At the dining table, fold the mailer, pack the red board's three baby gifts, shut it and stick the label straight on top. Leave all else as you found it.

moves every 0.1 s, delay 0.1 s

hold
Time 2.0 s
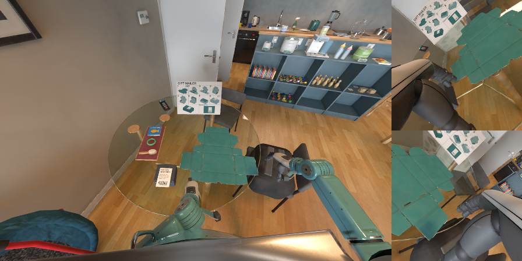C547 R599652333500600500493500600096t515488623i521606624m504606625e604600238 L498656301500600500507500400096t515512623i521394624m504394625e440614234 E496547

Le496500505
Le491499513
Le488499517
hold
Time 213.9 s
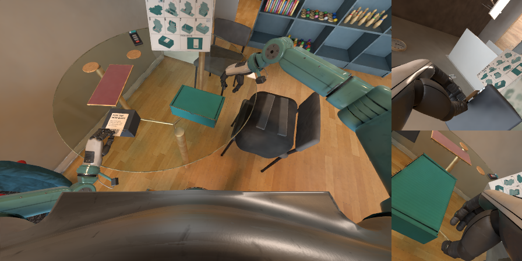C562 R540608367500600500416500555030t515524624i521569625m504569625e601559297 L414621316507549587496587451000t515459623i520448624m504446626e370563242 E500562

Lt502487495i500508497
hold
Le501503495
Le501504489
Le502505486
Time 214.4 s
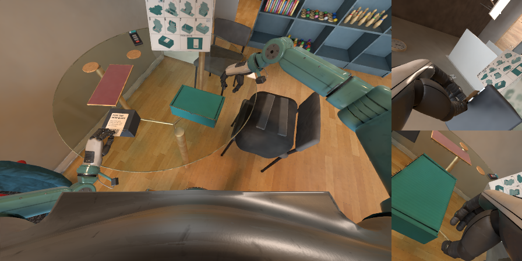C562 R540608367500600500416500555030t515524624i521569625m504569625e601559297 L414621316507549587496587451000t515460623i521448624m503446626e370563240 E500562

Le503506484
Le504507483
Le505508482
Le506508480
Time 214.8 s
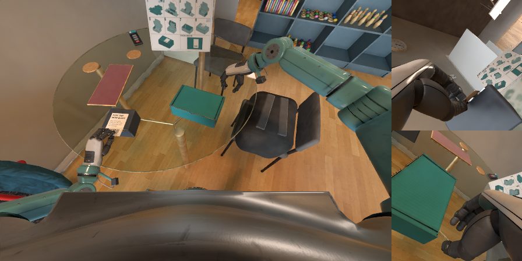C562 R540608367500600500416500555030t515524624i521569625m504569625e601559297 L414621316507549587496587451000t515460623i521448624m503447626e372566233 E500562

Le507509478
Le509511477
Lm501509495e511512476
Le514513474
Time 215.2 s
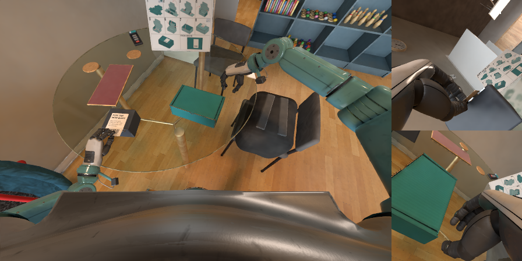C562 R540608367500600500416500555030t515524624i521569625m504569625e601559297 L414621316507549587496587451000t515460623i521448624m503447626e375570223 E500562

Le516514473
Le519516473
Le521516474
Le524517475
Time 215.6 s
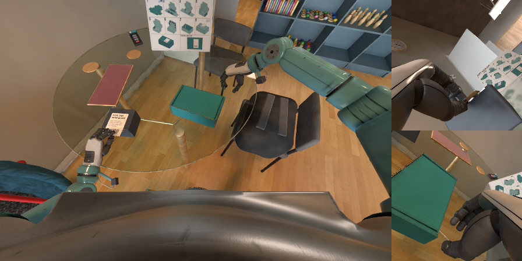C562 R540608367500600500416500555030t515524624i521569625m504569625e601559297 L414621316507549587496587451000t515460623i521448624m503447626e382576212 E500562

Le525517477
Le526516480
Le526515483
Le526515485
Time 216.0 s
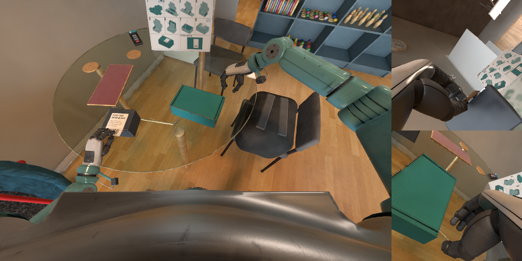C562 R540608367500600500416500555030t515524624i521569625m504569625e601559297 L414621316507549587496587451000t515460623i521448624m503447626e392582204 E500562

Le525514487
Le525513489
Le524512492
Le522511493
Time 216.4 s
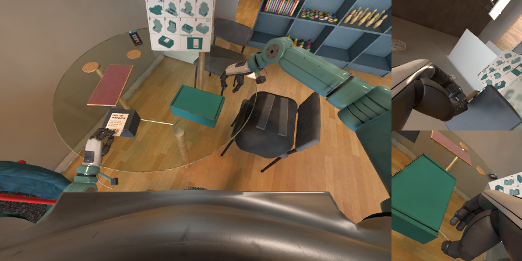C562 R540608367500600500416500555030t515524624i521569625m504569625e601559297 L414621316507549587496587451000t515460623i521448624m503447626e402587199 E500562

Le521510495
Lt501487495m502510495e521509496
R499500500 L499499499
R498501500500499500500 L500492498
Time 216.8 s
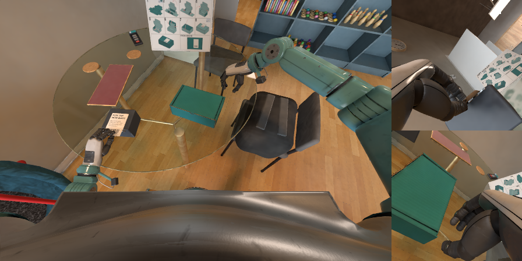C562 R540609367500600500416500555030t515524624i521569625m504569625e601559297 L414621316507549587496587451000t515459623i521448624m504447625e409591198 E500562

R497500501 L500481495
R498499500500499500500 L499470490
R498499500 L502459493m500506497
R498501500500499500500 L509452502499501500500
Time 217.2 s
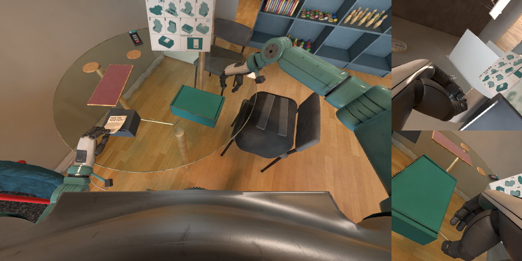C562 R539608368500600500416500554030t515524624i521569625m504569625e600559297 L415609314507550586496586450000t515459623i521448624m505449625e409586192 E500562

R498501501 L521456514497504501500
L535471525494508503500
L544484533492511504500
R500500500 L547491535491512504500
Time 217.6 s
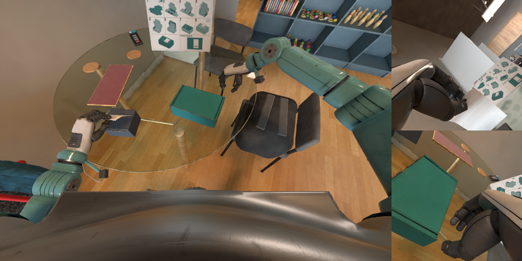C562 R539609368500600500415500553030t515524624i521569625m504569625e599559298 L428596323513557581488582444000t515459623i521448624m505449625e404590200 E500562

L548494535491512504500
L549496535491512503500e486518565
L549496536491512503500e489514570
L549495537491512504500e495510574
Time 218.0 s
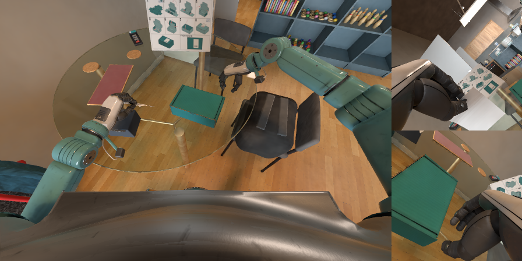C562 R539609368500600500415500553030t515524624i521569625m504569625e600559297 L449594337523568569474573437000t515459623i521448624m505449625e400598226 E500562

L549495536491513504500e503505575
L550496535491513504500e509500573
L552496534489509504500e524500572
L554495531485502505500e544501571
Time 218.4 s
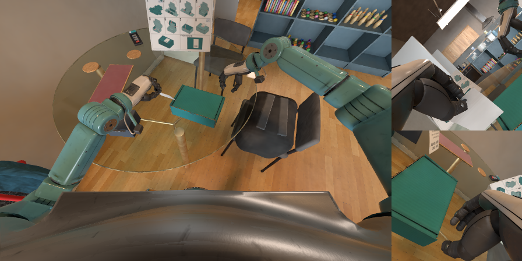C562 R539608368500600500415500553030t515524624i521569625m504569625e600559297 L470592351528579555459562433000t515459623i521448624m505449625e406599257 E500562

L557495529481497507500
L560495526479495508500e561483570
L560495524479494509500e550464570
L559495524479494509500e543448568
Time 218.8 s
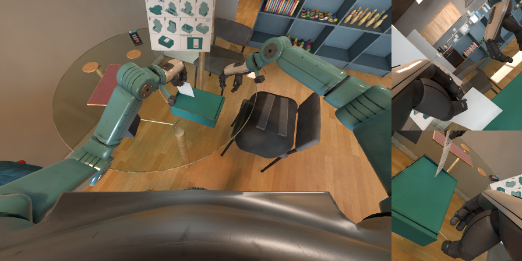C562 R539608368500600500415500553030t515524624i521569625m504569625e600559297 L494591361515594531458535416000t515459623i521448624m505449625e429592286 E500562

L551496522481494508500e541447554
L540497518485495506500e541459534
L525498511491497504500
L511500504
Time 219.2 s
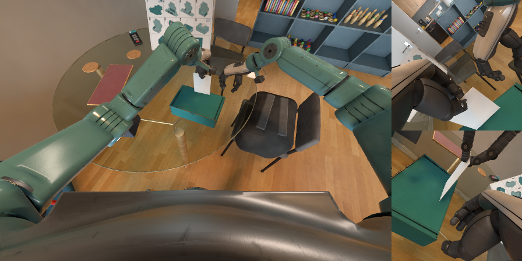C562 R539609368500600500415500553030t515524624i521569625m504569625e599559297 L511590367504599510462511408000t515459623i521448624m505449625e445575302 E500562

hold
hold
hold
hold
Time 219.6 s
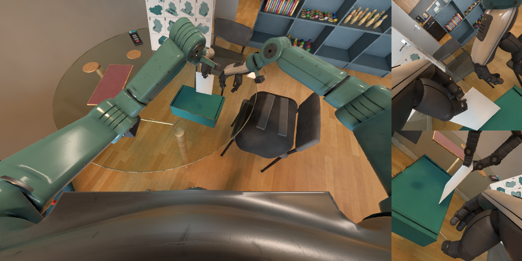C562 R539608368500600500415500553030t515524624i521569625m504569625e600559297 L512590367504599510462511408000t515459623i521448624m505449625e446574302 E500562

hold
hold
hold
L505504509500505501500
L509508515501509502500
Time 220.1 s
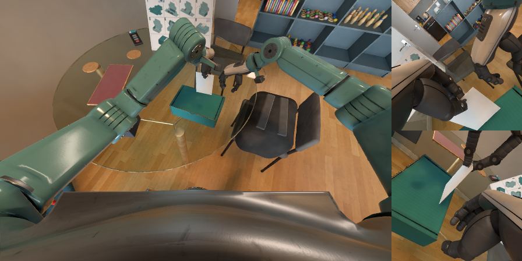C562 R539608368500600500415500553030t515524624i521569625m504569625e600559298 L512591369504599510460511409000t515459623i521448624m505449625e446574303 E500562

L504510504505507500500
L496510489510503497500
L491511481512501495500
R500499500 L491511480512500495500
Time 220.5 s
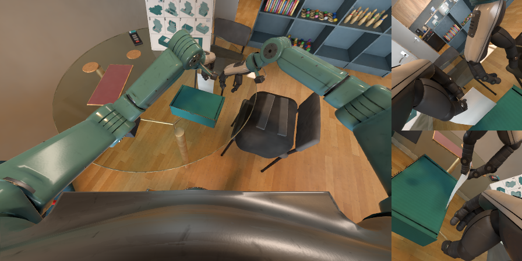C562 R539608368500600500415500553030t515524624i521569625m504569625e600559298 L512595367507597521454522414000t515459623i521448624m505449625e441580298 E500562

L493512480511500495500
L493513481511500496500
L493514482511500496500
L493514482511500495500
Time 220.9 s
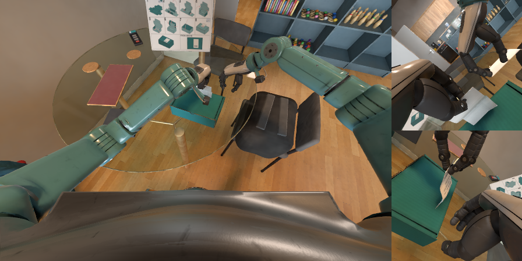C562 R539608368500600500415500553030t515524624i521569625m504569625e600559297 L509600360514592537456539419000t515459623i521448624m505449625e432591288 E500562

L493514484511500495500
L494514486511500496500
L497509491507500498500
hold
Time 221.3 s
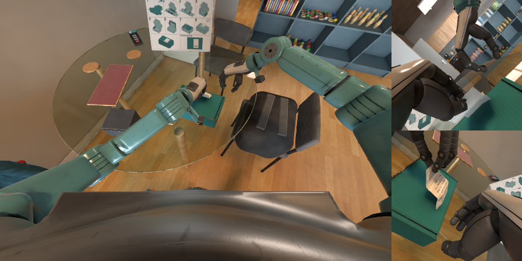C562 R539608368500600500415500553030t515524624i521569625m504569625e600559298 L507605354519585550459553426000t515459623i521448624m505449625e427598277 E500562

L500500500
hold
R497500500 L499501499501500499500
R484502503 L497508495505500498500e494506488
